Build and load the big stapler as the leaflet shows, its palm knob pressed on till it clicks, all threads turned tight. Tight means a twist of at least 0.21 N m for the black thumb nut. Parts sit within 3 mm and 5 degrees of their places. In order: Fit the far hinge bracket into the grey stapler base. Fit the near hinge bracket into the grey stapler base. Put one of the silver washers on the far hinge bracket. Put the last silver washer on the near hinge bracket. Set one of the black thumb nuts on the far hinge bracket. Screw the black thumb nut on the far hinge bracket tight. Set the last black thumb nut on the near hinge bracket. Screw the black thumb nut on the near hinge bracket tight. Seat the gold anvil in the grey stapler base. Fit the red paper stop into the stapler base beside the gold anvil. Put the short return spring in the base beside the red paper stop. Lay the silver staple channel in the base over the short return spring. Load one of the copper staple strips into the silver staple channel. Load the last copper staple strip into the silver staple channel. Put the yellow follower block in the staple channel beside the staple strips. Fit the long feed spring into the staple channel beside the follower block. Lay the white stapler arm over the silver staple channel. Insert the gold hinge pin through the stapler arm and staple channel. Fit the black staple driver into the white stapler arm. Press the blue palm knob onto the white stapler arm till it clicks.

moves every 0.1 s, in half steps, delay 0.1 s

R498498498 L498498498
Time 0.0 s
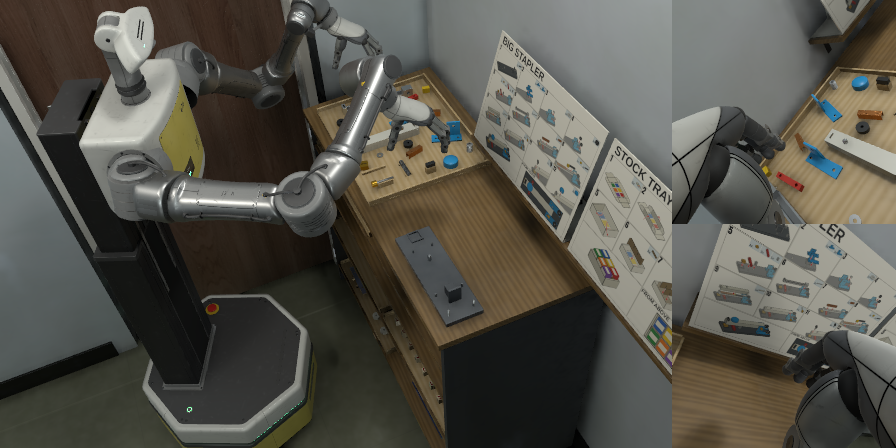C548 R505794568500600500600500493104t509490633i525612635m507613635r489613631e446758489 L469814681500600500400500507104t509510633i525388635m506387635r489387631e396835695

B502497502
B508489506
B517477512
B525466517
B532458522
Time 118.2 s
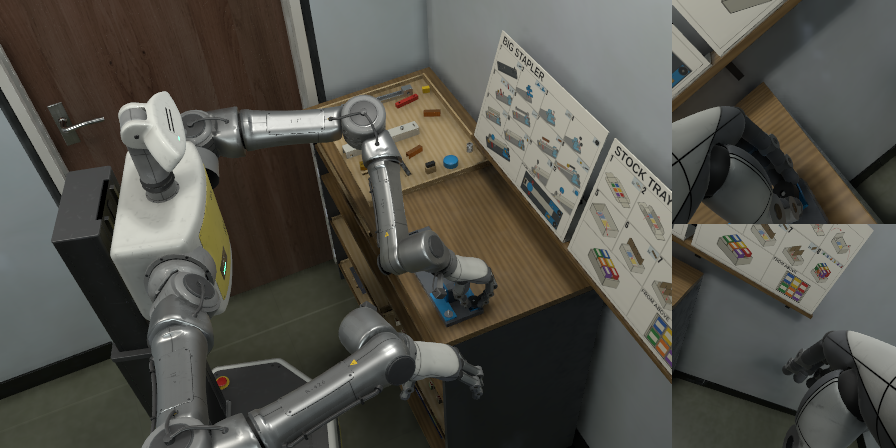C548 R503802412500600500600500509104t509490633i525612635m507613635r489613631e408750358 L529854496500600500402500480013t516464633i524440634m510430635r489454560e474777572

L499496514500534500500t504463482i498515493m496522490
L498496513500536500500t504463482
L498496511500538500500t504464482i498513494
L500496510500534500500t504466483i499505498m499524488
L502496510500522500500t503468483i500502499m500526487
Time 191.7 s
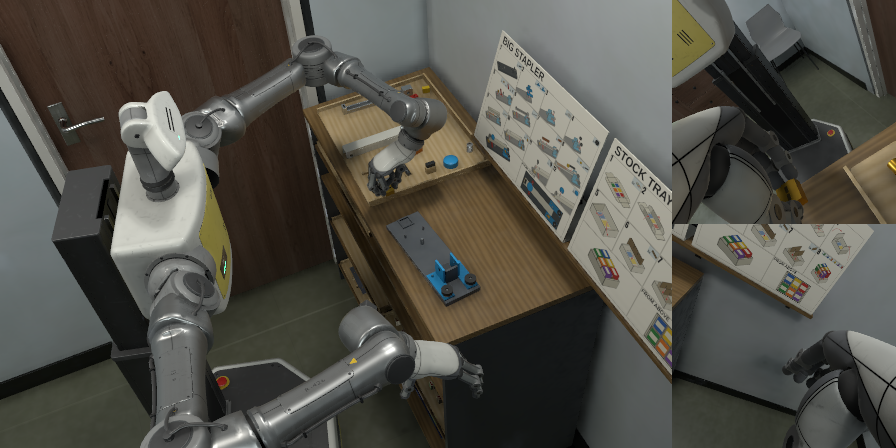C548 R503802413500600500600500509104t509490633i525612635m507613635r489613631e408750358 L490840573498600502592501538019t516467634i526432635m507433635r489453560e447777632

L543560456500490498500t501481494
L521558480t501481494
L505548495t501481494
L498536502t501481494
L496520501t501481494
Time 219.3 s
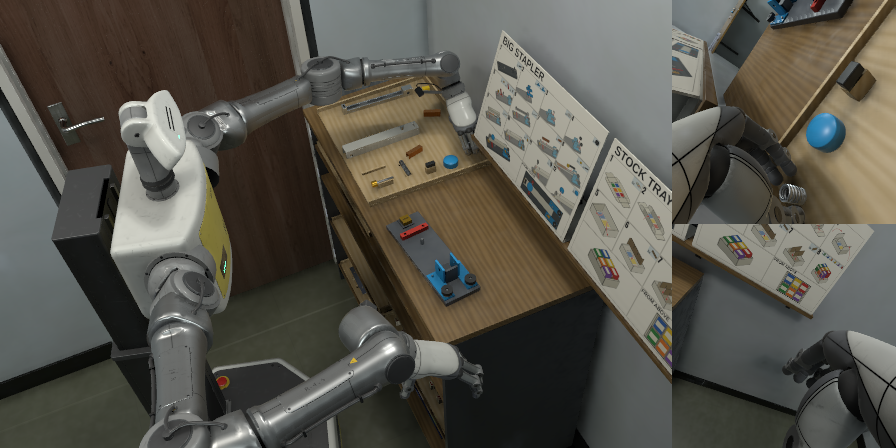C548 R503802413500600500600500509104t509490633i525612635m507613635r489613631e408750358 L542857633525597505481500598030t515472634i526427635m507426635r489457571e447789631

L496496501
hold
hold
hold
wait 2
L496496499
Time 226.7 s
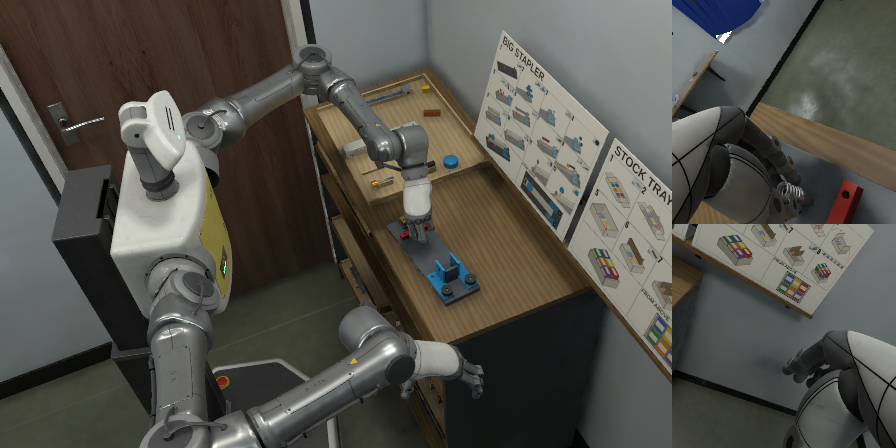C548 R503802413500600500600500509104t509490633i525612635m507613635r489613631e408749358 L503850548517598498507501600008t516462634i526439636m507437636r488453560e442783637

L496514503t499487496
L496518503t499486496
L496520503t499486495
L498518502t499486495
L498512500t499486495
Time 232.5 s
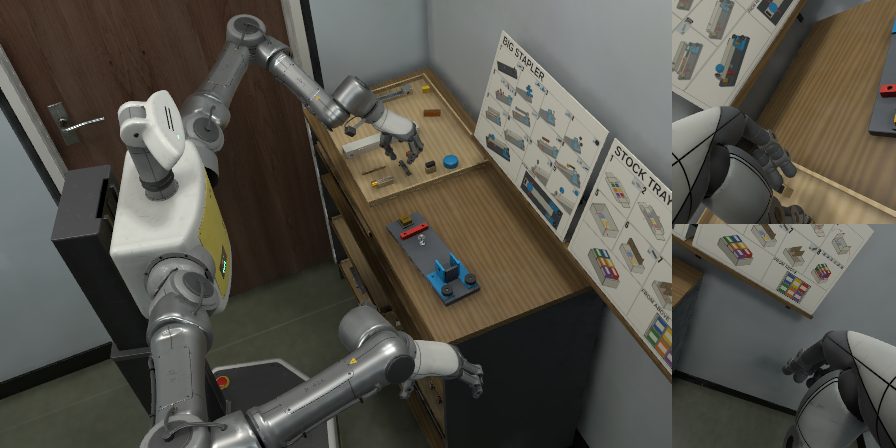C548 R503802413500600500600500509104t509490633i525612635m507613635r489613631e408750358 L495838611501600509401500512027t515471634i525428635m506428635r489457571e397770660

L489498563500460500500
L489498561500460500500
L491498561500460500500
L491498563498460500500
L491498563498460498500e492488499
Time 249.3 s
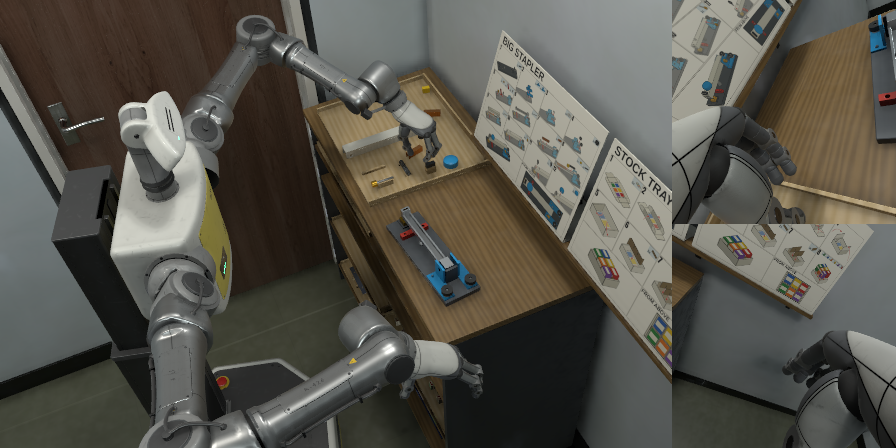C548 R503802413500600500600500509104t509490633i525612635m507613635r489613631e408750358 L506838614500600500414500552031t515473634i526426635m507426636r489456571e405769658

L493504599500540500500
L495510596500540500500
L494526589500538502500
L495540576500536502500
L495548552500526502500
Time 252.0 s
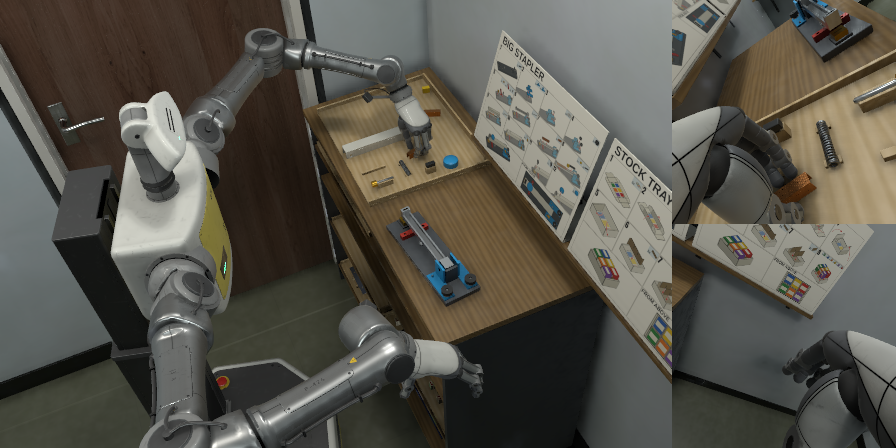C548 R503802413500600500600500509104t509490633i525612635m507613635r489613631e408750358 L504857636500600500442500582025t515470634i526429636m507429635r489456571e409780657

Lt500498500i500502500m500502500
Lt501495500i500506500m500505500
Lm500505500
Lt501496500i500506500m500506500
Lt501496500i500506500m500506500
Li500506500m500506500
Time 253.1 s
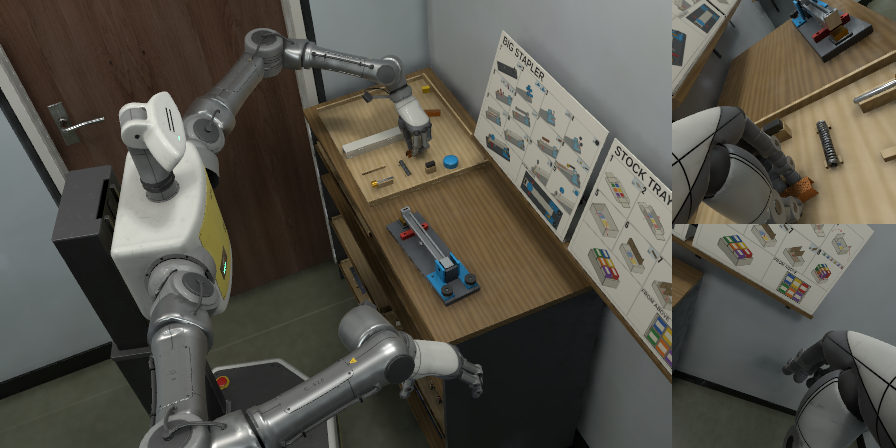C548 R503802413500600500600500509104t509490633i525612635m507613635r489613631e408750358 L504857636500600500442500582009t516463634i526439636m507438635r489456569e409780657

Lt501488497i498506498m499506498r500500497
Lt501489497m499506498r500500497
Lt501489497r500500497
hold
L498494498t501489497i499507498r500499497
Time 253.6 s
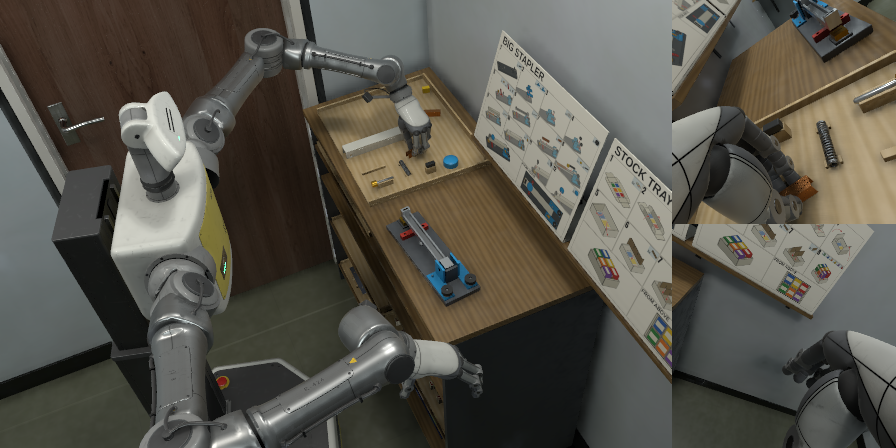C548 R503802413500600500600500509104t509490633i525612635m507613635r489613631e408750358 L504857636500600500442500582008t516463634i525438636m507438636r489456565e409780657

L498474498t501489497r500499497
L498452498500496500500t501489497
L498434490500486500500t501488497i499506498r500499498
L496426478500474500500t501488497
L495432462500466500500t501488497r500498499
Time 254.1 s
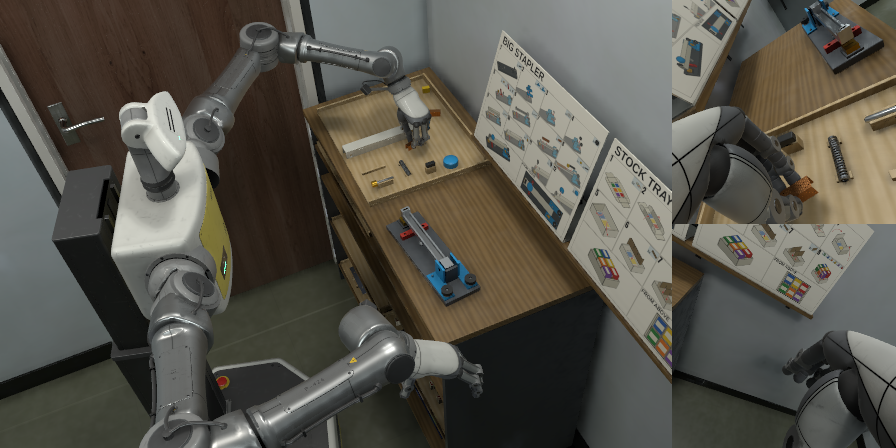C548 R503802413500600500600500509104t509490633i525612635m507613635r489613631e408750358 L504846634500600500435500576008t516463634i525439636m507438636r489455561e406773658

L492444446498462498500t500488496
L492462432498460498500t500488496
L491474426498460498500t500488496
L492486420498460500500t500489497
L492492420498460498500t500489497
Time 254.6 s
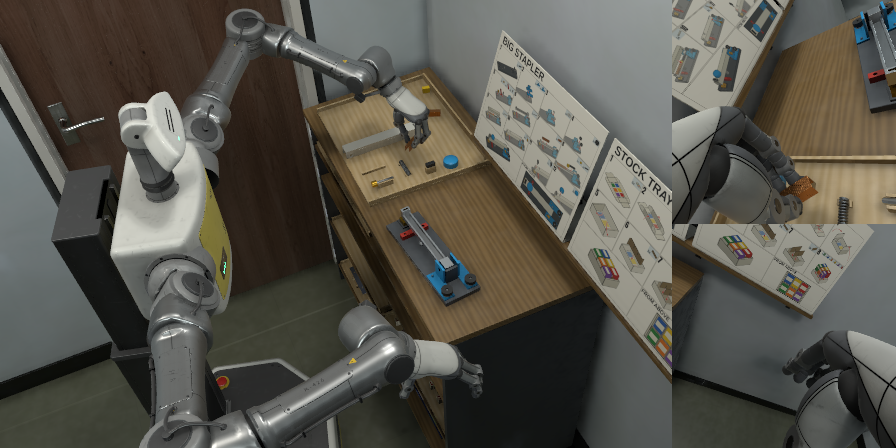C548 R503802413500600500600500509104t509490633i525612635m507613635r489613631e408750358 L503837617500600500413500549008t516463634i526439636m507438636r489453560e400766659

L491498418498460498500t500489497
L490500421500460498500t500488496
L492498420500458498500t500488496
L492498420500458498500t500488496e549542487
L492498420498460498500t500489497
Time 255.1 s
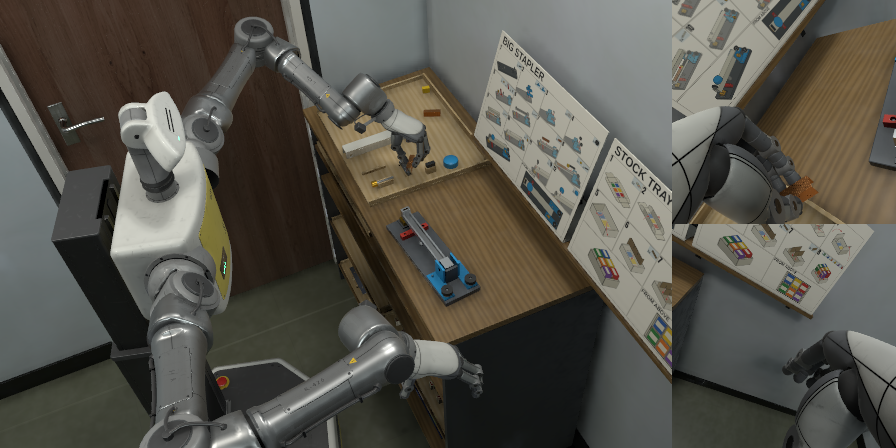C548 R503802413500600500600500509104t509490633i525612635m507613635r489613631e408750358 L501836597501600500401501515008t516463634i526439636m507438636r489453560e407774658

L492498420498460498500t500489497
L492498422500460498500t500488497
L492500420500460498500t500488496
L492500420500460500500t500488496
L492502420500460500500t500488496
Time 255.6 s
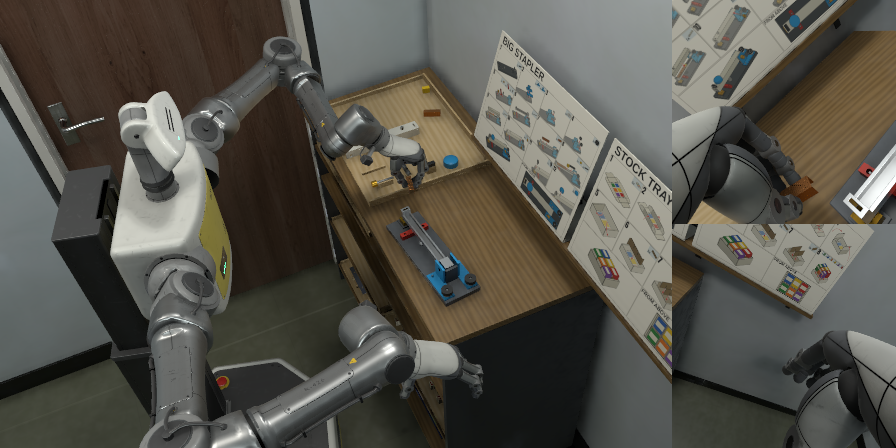C548 R503802413500600500600500509104t509490633i525612635m507613635r489613631e408750358 L499836576503600499402503480008t516463634i526439636m507438636r489453560e426787649

L492502420502460500500t500489497e598542423
L492508424502462500500t499489497e591540419
L494522442502474502500t499488497e565536433
L494534465500488502500t499488496m500505498
L495532485t499488496
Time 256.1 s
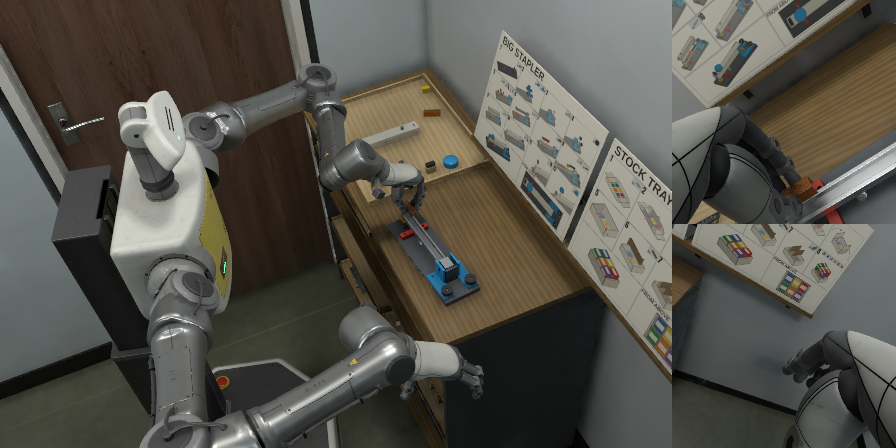C548 R503802413500600500600500509104t509490633i525612635m507613635r489613631e408749358 L498840560503600501411503455008t516463634i526439636m507438636r489453560e443797632

L495526497t499488496
L498514502t499489496
Lt499489496
Lt499488497
Lt499488497
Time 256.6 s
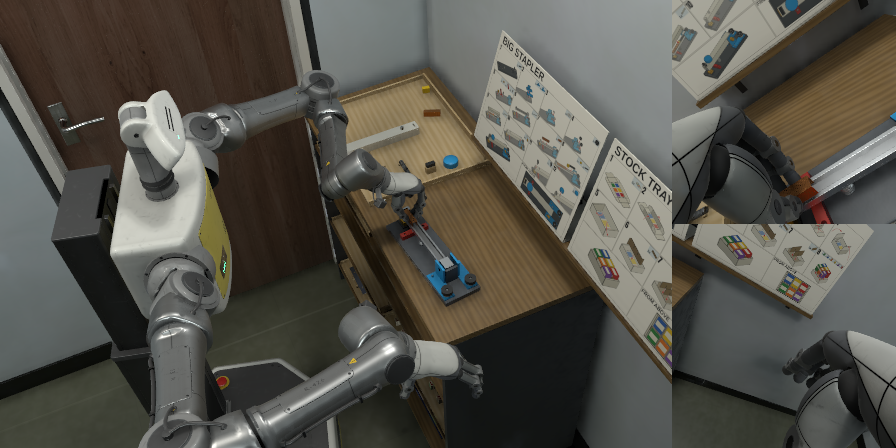C548 R503802413500600500600500509104t509490633i525612635m507613635r489613631e408749358 L498844559503600501411503455008t516463634i526439636m507438636r489453560e443800632

Lt499488497
Lt499488496
L496498503t499488496
Lt499488496
Lt499489496
Lt499489496
Lt499489496
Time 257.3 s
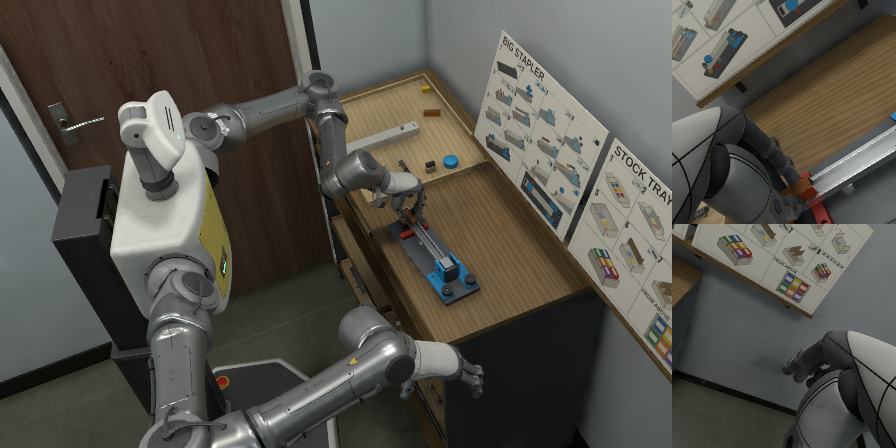C548 R503802413500600500600500509104t509490633i525612635m507613635r489613631e408749358 L498844559503600501411503455008t516463634i526439636m507438636r489453560e443800632

Lt499489497
L499500504t499489497
Lt499489497
L501502504500500498500t499488496
Lt499488496
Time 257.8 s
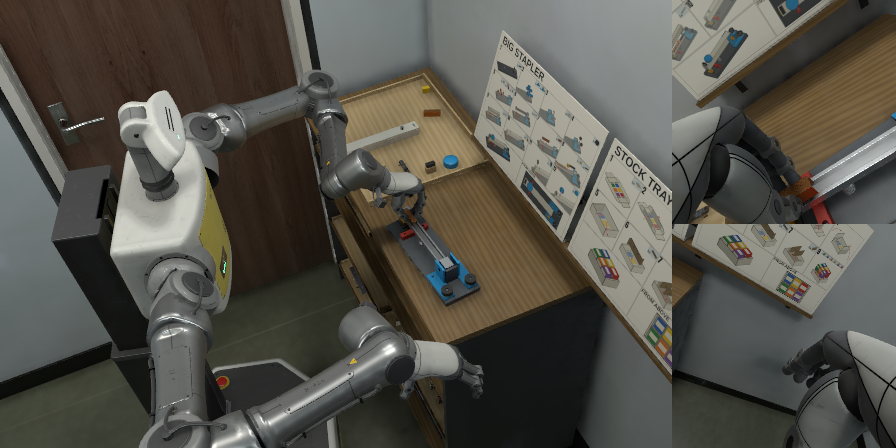C548 R503802413500600500600500509104t509490633i525612635m507613635r489613631e408749358 L498844560504600501411504455008t516463634i526439636m507438636r489453560e443800632

L498502502500502498500t499488496
L498500502t499489497
Lt499489497
Lt499489497
Lt499488496i499505498
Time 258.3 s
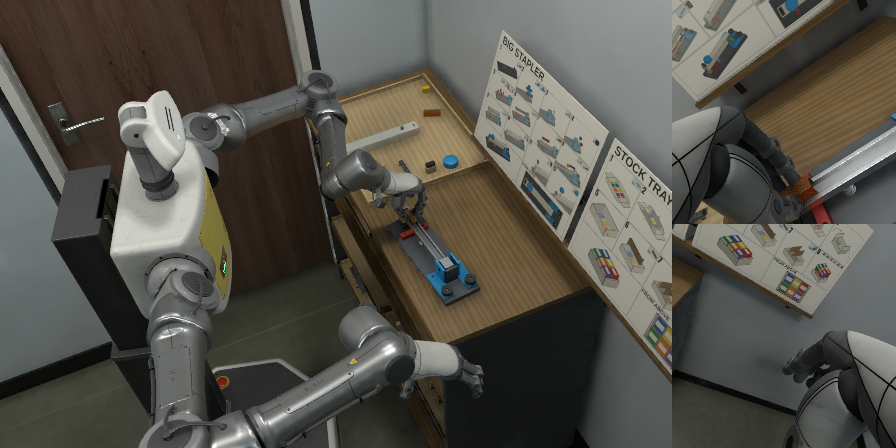C548 R503802413500600500600500509104t509490633i525612635m507613635r489613631e408749358 L498845560504600500410504456008t516463634i526439636m507438636r489453560e442800632

Lt499488496
L498498502502500500500t498489496
L499500504t498489497
L499502504t498489497
L499504504t498489497
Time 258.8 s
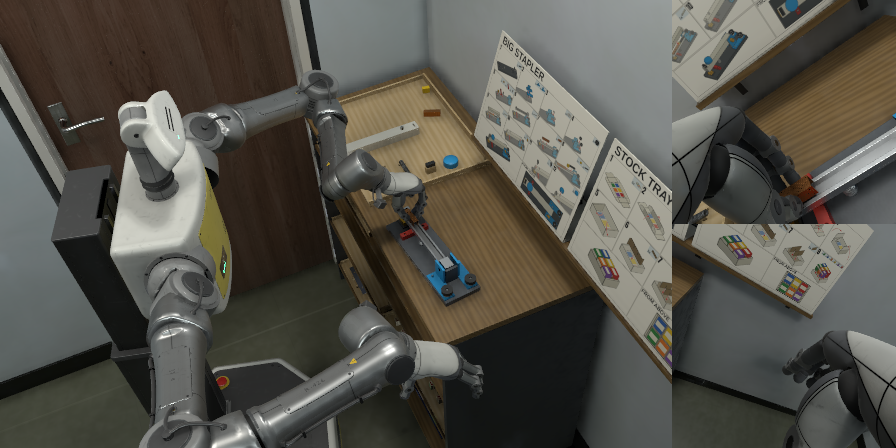C548 R503802413500600500600500509104t509490633i525612635m507613635r489613631e408749358 L498845560504600501410505456008t516463634i526439636m507438636r489453560e443800632

L499504504t498489496
L499504504500500498500t498489496
L498504502t498489496
L498504500t498489497
L498504500t498489497
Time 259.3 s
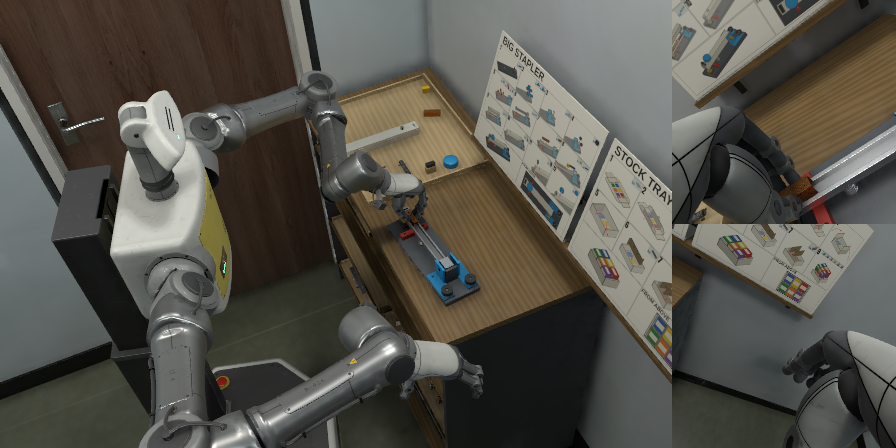C548 R503802413500600500600500509104t509490633i525612635m507613635r489613631e408749358 L498846561505600501410505456008t516463634i526439636m507438636r489453560e442801633

Lt498489497
L496500503t498489497
Lt498489496
Lt498489496
Lt498489496
Lt498489497
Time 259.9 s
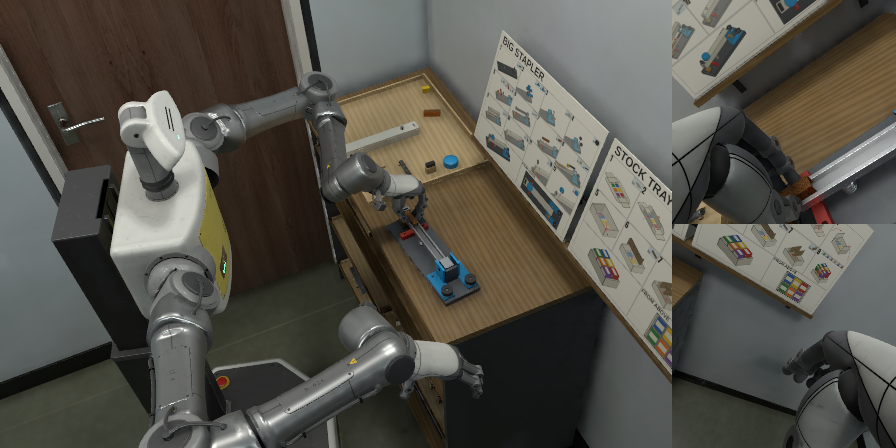C548 R503802413500600500600500509104t509490633i525612635m507613635r489613631e408749358 L498847561505600501410505456008t516463634i526439636m507438636r489453560e442801633

Lt498489497m499506497
Lt499494499i500503500m500503499
L496498503t500500499i500500501m501500500
Lt500500499i500499500m500499500
Lt500501500m500499500
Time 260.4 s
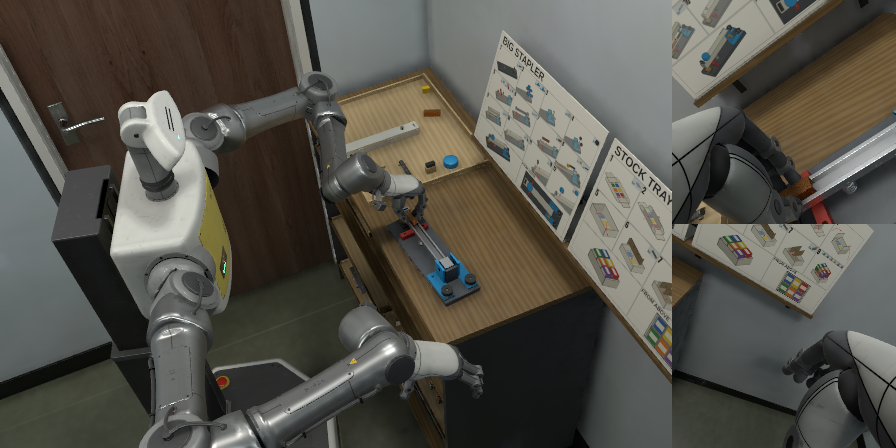C548 R503802413500600500600500509104t509490633i525612635m507613635r489613631e408749358 L498847561505600501410505456010t516464634i526438637m508437636r489453560e442801633

Li500499499m500499500
Lt500501500i500498500m500499500
Lt499504500i500495500m500495500
Li500494500m500494500r500502505
hold
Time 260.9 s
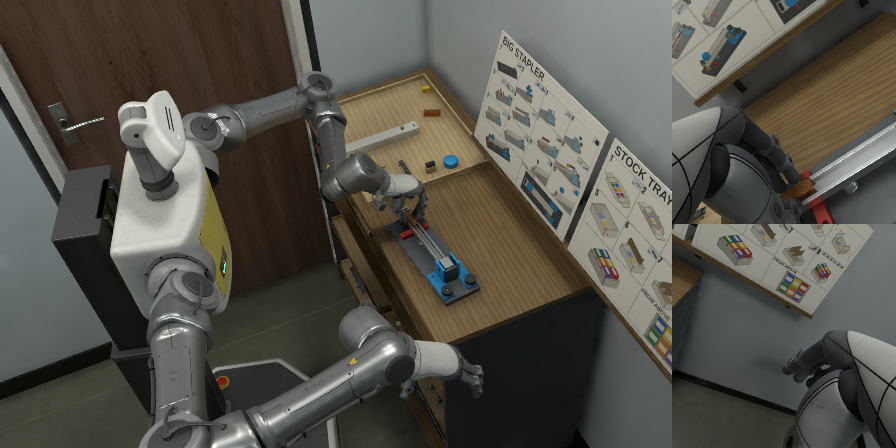C548 R503802413500600500600500509104t509490633i525612635m507613635r489613631e408749358 L498847561505600501410505456019t515468634i526433636m507432636r489454562e442801633

Lm499498499r500501506
Lt500499500r500501506
hold
L499486504r500501503
L499462506
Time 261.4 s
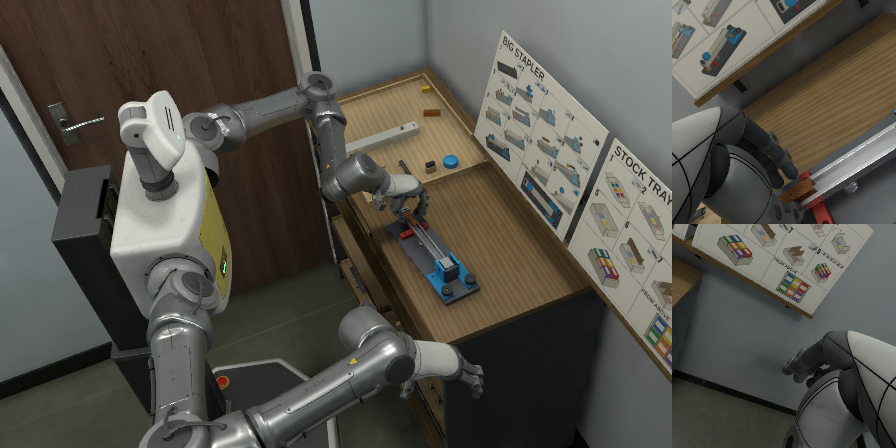C548 R503802413500600500600500509104t509490633i525612635m507613635r489613631e408749358 L498846561505600501410505456021t515468634i526431636m506430635r489456570e442801633

L503452528500496500500e495464517
L508460568500486502500r500500501e476458535
L512476599500476502500e458464548
L514488613498472500500e450472548
L515496615498472500500e449474544
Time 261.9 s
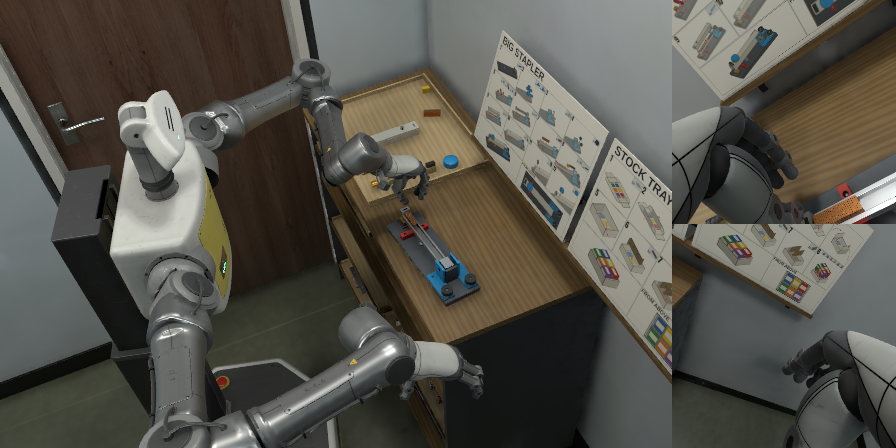C548 R503802413500600500600500509104t509490633i525612635m507613635r489613631e408749358 L500838575504600502416505446021t515468634i526431636m506430635r489456571e434792642

L517496615500472502500
L514498613500472502500
L516498613500472500500
L514498613500472500500
L514498613500472500500e467482520
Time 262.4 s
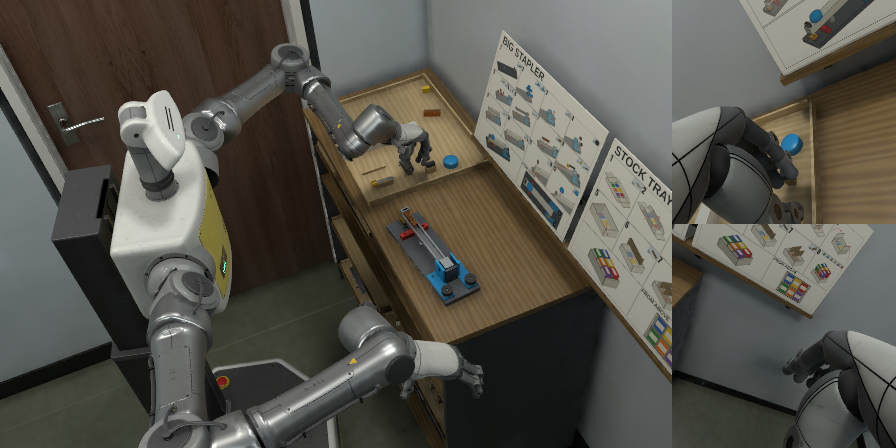C548 R503802413500600500600500509104t509490633i525612635m507613635r489613631e408749358 L505838604503600501432503427021t515468634i526431636m506430635r489456571e423787650

L514498613500472500500e476480514
L516498613502472500500e480484512
L516498613500472500500e485486509
L516498613500472500500
L514498613500472500500
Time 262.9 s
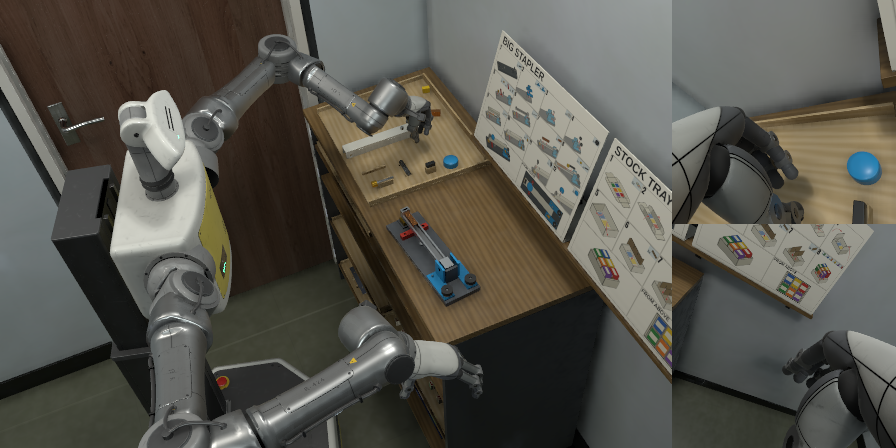C548 R503802413500600500600500509104t509490633i525612635m507613635r489613631e408750358 L510838636501600501454501411021t515468634i526431636m506430635r489456571e417782654

L514498613502472500500
L514500611502472500500
L516506611500472500500
L515518605500474500500e524510488
L513536595500474500500
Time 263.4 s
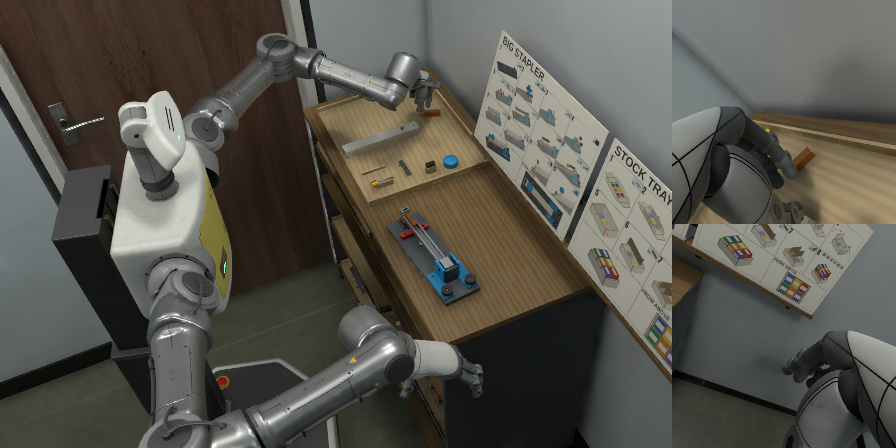C548 R503802413500600500600500509104t509490633i525612635m507613635r489613631e408749358 L514839663500600500475500403021t515468634i526431636m506430635r489456571e419783653

L510546569502478498500
L505550540502486500500
L501538516502494500500
hold
hold
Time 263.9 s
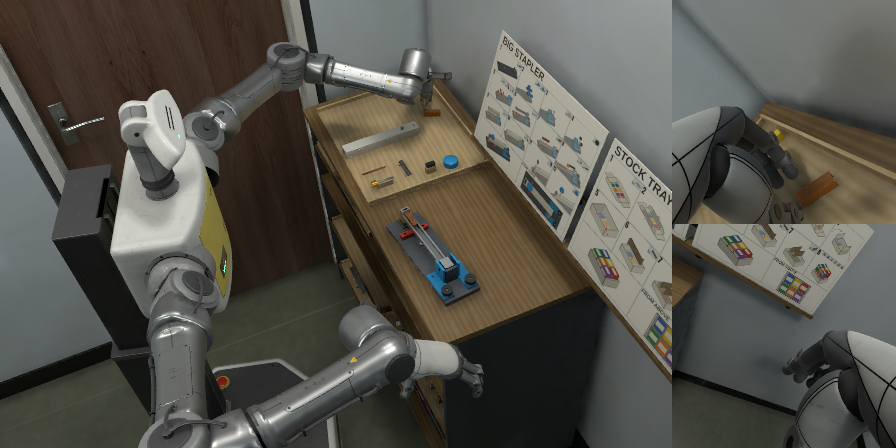C548 R503802413500600500600500509104t509490633i525612635m507613635r489613631e408749358 L516849676499600499488499401021t516468634i526431636m506430635r489456572e423789650

hold
L500500498
L504504501
L513508504
L518518507
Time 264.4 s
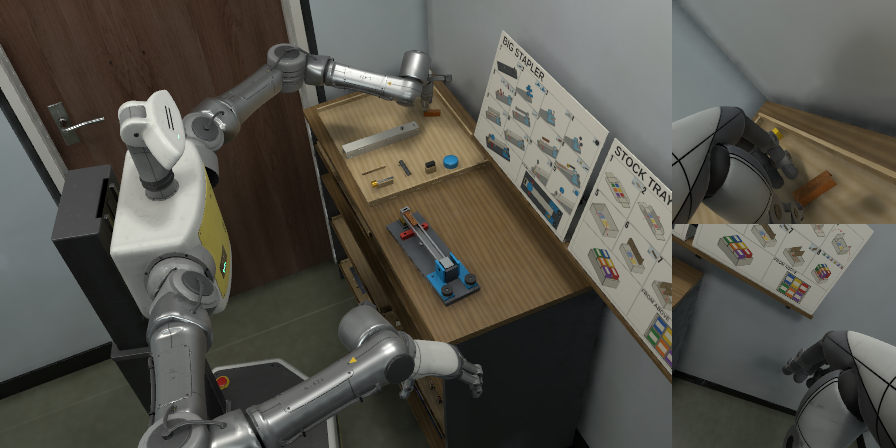C548 R503802413500600500600500509104t509490633i525612635m507613635r489613631e408749358 L517850676500600500488500401021t516468634i526431636m506430635r489456572e424789649

L519528507
L513530506502500498500
L506526501
L498516500
hold
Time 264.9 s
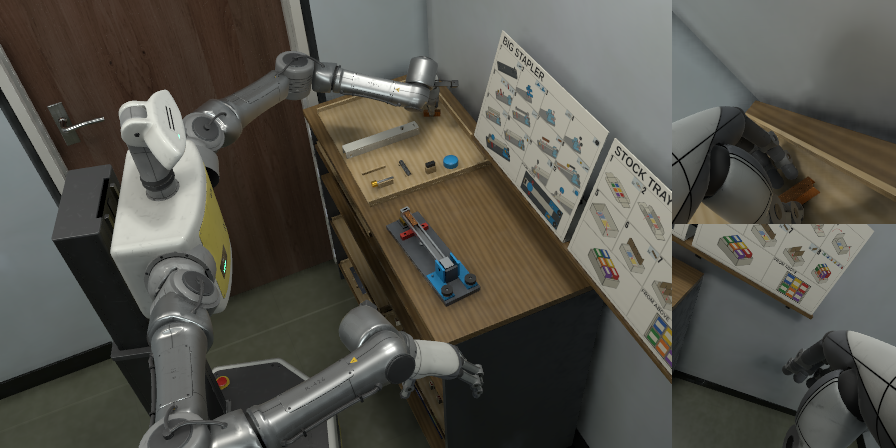C548 R503802413500600500600500509104t509490633i525612635m507613635r489613631e408749358 L521857677500600500488500401021t516468634i526431636m506430635r489456572e428794646

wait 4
L498498498
hold
hold
L500498498t500499500i500503499m500501500
Lt501496500i500506499m500504500
Li500505500
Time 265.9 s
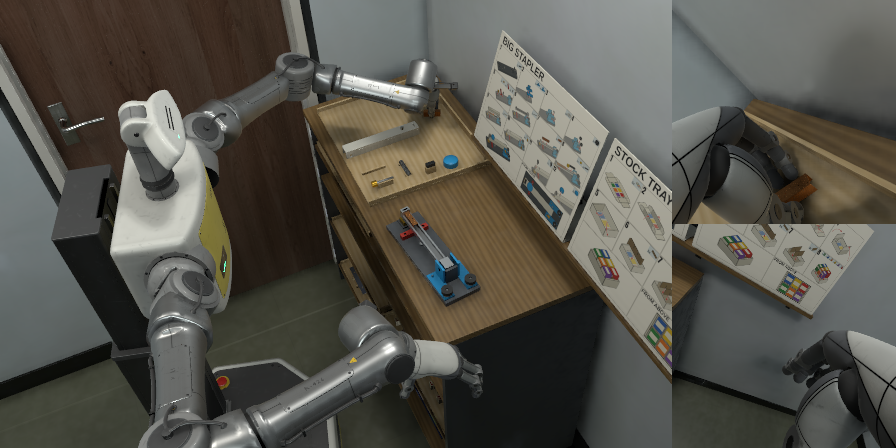C548 R503802413500600500600500509104t509490633i525612635m507613635r489613631e408749358 L521857677501600500488500401020t516468634i526432635m506431635r489456572e428794646

Lt501496500i500504500m500504500
Lt500497500i500504500m500504500
Lt500497500i500505500m500504500
Lt500501500i499500500m500505500
Lt500496499i499501499m500501499r500500499
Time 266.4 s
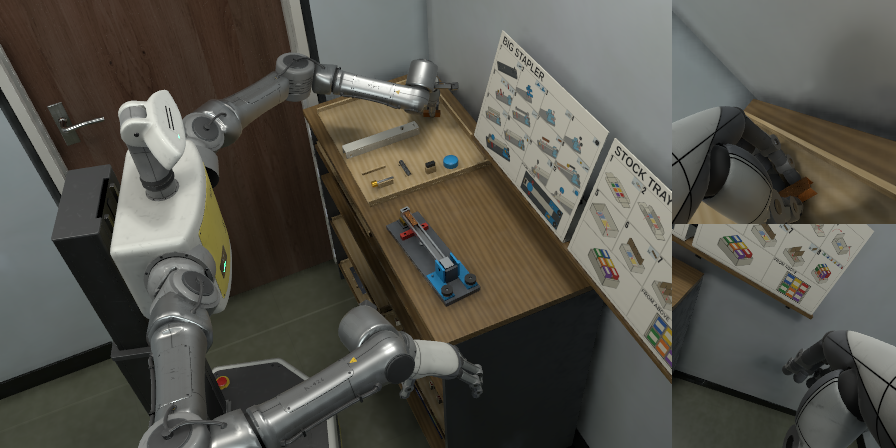C548 R503802413500600500600500509104t509490633i525612635m507613635r489613631e408749358 L521857677501600500488500401010t516464634i526438636m506437635r489456572e428794646

Lt501491497i499503498m500501498r500500497
Lt501487496i499505498m500502498
Lt501489497r500500497
Lt501490497m500504498r500500497
Lt500491497i499506498r500500497
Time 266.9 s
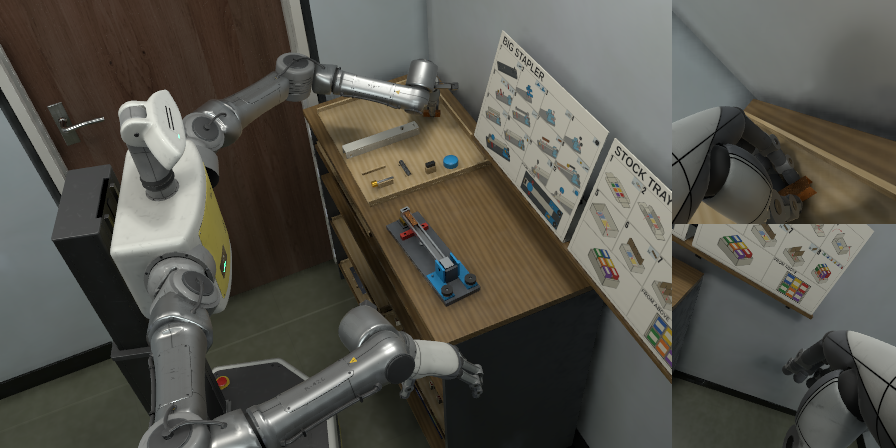C548 R503802413500600500600500509104t509490633i525612635m507613635r489613631e408749358 L521857677500600500488500401009t516462634i525438635m507436635r489456568e428794646

Lt500491497r500500497
Lt500491497r500499497
L496494501t500491498r500499497
L496476501t500491498r500499497
L497454496t500490497
